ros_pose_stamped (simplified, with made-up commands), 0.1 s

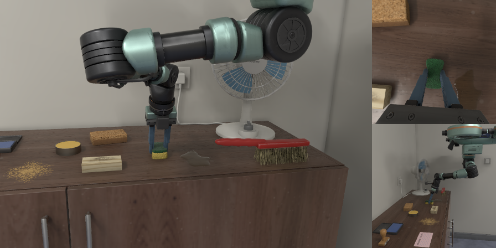R 404 160 22, 34 0 -94, 1 -100 0, 29. Camera -525 306 361, 94 -23 -27, -23 -97 3
pose: {position: {x: 0.4039, y: 0.1600, z: 0.0216}, orientation: {x: 0.985, y: 0.004, z: 0.172, w: 0.001}}
gripper: {position: 0.0294}

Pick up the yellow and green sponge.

pose: {position: {x: 0.4039, y: 0.1601, z: 0.0236}, orientation: {x: 0.985, y: 0.004, z: 0.172, w: 0.001}}
gripper: {position: 0.0273}
